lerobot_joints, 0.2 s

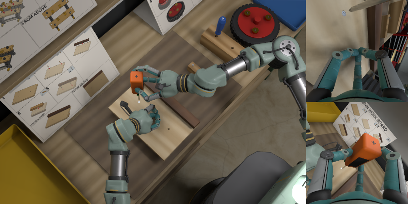R joints 102 29 -94 103 -150 50 -40, 659 19 244, 76 53 -38, 59 -81 4, 58, tips 0 -19 143, 34 31 148, -31 33 148. L joints 78 29 -73 79 -94 78 -48, 582 19 77, 1 -70 -71, 35 -66 66, 0, tips 0 12 145, 3 -1 143, -9 -2 146. Torso joints 265. Base. Camera 270 342 1345, 26 -26 -93, -71 -70 0
{"right_j1.pos": 101.9, "right_j2.pos": 28.5, "right_j3.pos": -94.5, "right_j4.pos": 102.6, "right_j5.pos": -150.4, "right_j6.pos": 50.2, "right_j7.pos": -39.6, "right_grip.pos": 41, "right_thumb_x.pos": 0.0, "right_thumb_y.pos": -19.4, "right_thumb_z.pos": 142.8, "right_index_x.pos": 33.5, "right_index_y.pos": 30.9, "right_index_z.pos": 147.7, "right_middle_x.pos": -31.2, "right_middle_y.pos": 33.0, "right_middle_z.pos": 147.7, "left_j1.pos": 78.0, "left_j2.pos": 29.0, "left_j3.pos": -72.6, "left_j4.pos": 79.2, "left_j5.pos": -93.8, "left_j6.pos": 77.8, "left_j7.pos": -48.2, "left_grip.pos": 0, "left_thumb_x.pos": 0.0, "left_thumb_y.pos": 11.6, "left_thumb_z.pos": 145.1, "left_index_x.pos": 3.4, "left_index_y.pos": -0.7, "left_index_z.pos": 142.9, "left_middle_x.pos": -9.1, "left_middle_y.pos": -1.7, "left_middle_z.pos": 146.0, "t1.pos": 264.9, "forward.pos": 0.0, "left.pos": 0.0, "turn_left.pos": 0.0}

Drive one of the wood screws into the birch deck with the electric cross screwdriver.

{"right_j1.pos": 105.5, "right_j2.pos": 31.9, "right_j3.pos": -94.3, "right_j4.pos": 103.6, "right_j5.pos": -143.8, "right_j6.pos": 49.0, "right_j7.pos": -43.5, "right_grip.pos": 30, "right_thumb_x.pos": 0.0, "right_thumb_y.pos": 9.4, "right_thumb_z.pos": 124.4, "right_index_x.pos": 23.5, "right_index_y.pos": 9.1, "right_index_z.pos": 144.9, "right_middle_x.pos": -22.6, "right_middle_y.pos": 10.8, "right_middle_z.pos": 144.7, "left_j1.pos": 77.6, "left_j2.pos": 28.8, "left_j3.pos": -72.7, "left_j4.pos": 78.7, "left_j5.pos": -93.7, "left_j6.pos": 77.7, "left_j7.pos": -48.6, "left_grip.pos": 0, "left_thumb_x.pos": 0.0, "left_thumb_y.pos": 10.6, "left_thumb_z.pos": 144.9, "left_index_x.pos": 4.5, "left_index_y.pos": -5.8, "left_index_z.pos": 144.1, "left_middle_x.pos": -5.3, "left_middle_y.pos": -1.0, "left_middle_z.pos": 144.2, "t1.pos": 264.8, "forward.pos": 0.0, "left.pos": 0.0, "turn_left.pos": 0.0}
